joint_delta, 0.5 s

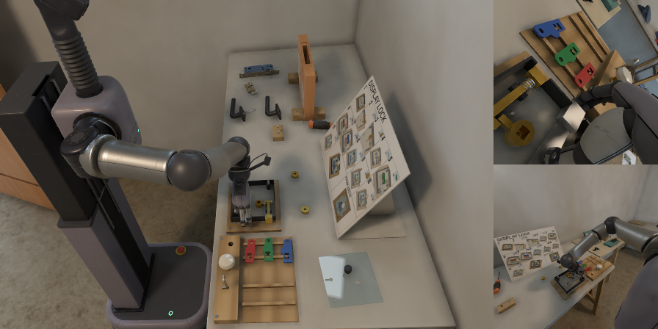R joints 98 25 54 105 82 91 -11, 426 -113 835, 0 4 -100, 1 -100 -4, 61, tips 13 4 105, 19 77 105, 5 77 105, -9 36 47. Torso joints 780. Base. Camera 525 -853 1778, -8 71 -70, 100 2 -9

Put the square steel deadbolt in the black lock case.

R500500500501500500500510t500494500i500504500m500504500r500500501
